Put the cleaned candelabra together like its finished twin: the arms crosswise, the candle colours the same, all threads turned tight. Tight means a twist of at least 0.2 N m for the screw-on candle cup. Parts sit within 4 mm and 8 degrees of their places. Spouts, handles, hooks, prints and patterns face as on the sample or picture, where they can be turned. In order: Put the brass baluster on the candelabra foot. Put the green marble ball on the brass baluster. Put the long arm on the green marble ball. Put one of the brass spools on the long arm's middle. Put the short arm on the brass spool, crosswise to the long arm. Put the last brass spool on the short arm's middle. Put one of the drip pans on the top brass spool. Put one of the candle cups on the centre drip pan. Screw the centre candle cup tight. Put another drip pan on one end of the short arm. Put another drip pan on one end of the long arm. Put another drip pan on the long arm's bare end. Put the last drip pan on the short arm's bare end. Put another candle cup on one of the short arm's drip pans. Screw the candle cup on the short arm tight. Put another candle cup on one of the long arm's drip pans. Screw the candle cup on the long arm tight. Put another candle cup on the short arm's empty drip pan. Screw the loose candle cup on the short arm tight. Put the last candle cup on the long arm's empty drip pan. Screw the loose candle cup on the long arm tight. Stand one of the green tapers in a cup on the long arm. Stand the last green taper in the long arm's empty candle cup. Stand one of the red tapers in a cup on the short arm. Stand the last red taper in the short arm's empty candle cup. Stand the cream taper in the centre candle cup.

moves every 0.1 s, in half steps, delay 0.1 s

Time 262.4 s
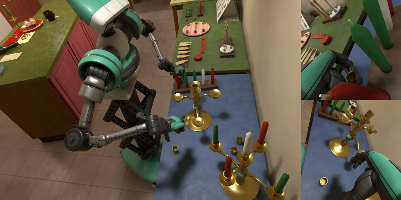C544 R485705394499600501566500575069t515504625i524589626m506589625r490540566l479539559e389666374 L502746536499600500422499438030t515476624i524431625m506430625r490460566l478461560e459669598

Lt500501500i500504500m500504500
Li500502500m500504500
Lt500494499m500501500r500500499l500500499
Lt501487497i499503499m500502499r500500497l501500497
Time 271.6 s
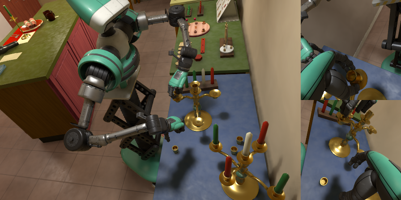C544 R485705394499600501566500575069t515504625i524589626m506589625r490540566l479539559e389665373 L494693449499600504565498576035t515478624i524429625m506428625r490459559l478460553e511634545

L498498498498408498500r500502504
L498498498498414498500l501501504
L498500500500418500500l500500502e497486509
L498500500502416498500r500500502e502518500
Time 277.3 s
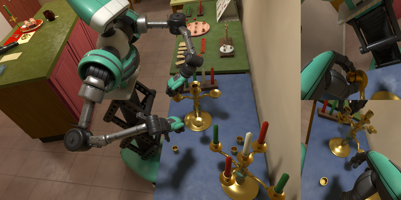C544 R485705394499600501566500575069t515504625i524589626m506589625r490540566l479539559e389665373 L493693449499600503598500519028t515475624i524433625m507432625r490458556l478458551e510638531

L501500504499384496500r500501506l500502505
L500498502499392496500l500501504e496454580
L498498498498402498500l500501503e494434556
L498498498498410498500r500500502l500500502
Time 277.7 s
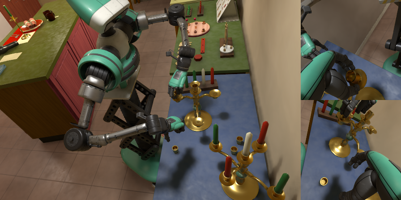C544 R485705395499600501566500575069t515504625i524589626m506589625r490540566l479539559e389665373 L494693449499600504558497581036t515479624i524428625m507428625r490460561l478460555e511632548

L500496498498418498500r500500502e492416512
L498500500500422498500r500500502l501500502
L498500500502422498500r500500502l501500502
L500498500502418498500r500500502
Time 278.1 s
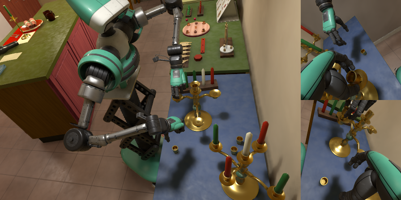C544 R484705394499600501566500575069t515504625i524589625m506589625r490540566l479539559e389665373 L493693449499600503504497600036t515479624i524428625m507428625r490459564l478461557e509617551

L502498500500412498500l500500502
L502498500500402498500e508518452
L500498498499392496500
L500498498499386496500e502514400
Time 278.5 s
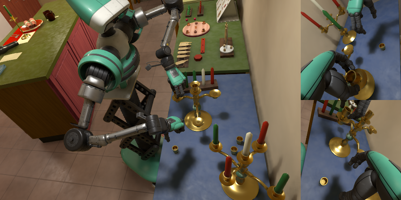C544 R485705394499600501566500575069t515504625i524589626m506589625r490540566l479539559e389665373 L493693449498600503447496585036t515479624i524428625m507428625r490459566l479461560e510618546

L500500498501382496500
L502500498501382496500
L500500500504386497500e486534399
L498500502504420497500
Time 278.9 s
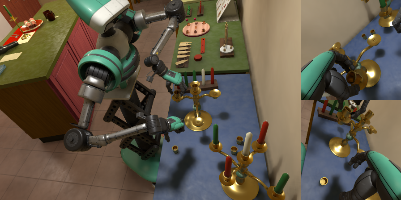C544 R484705394499600501566500575069t515504625i524589625m506589625r490540566l479539559e389665373 L493693449498600501402498522036t515479624i524428625m507428625r490459566l479461560e510622527

L498500500504462499500
L498500502502490500500
hold
hold
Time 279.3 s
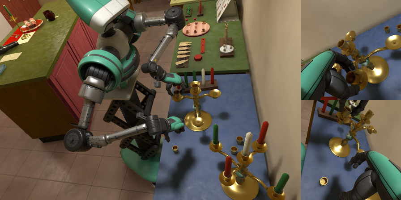C544 R485705394499600501566500575069t515504625i524589626m506589625r490540566l479539559e389665373 L493693449499600502401499486036t515479624i524428625m507428625r490459566l479461560e508625518

L500500500500504500500t500495500i500504500m500504500
L500500500500510502500t500490500i500510500m500510500
L500502500500516502500t500488500i500512500m500512500
L500502500500526500500t500496499i500501499m500501499l500500499
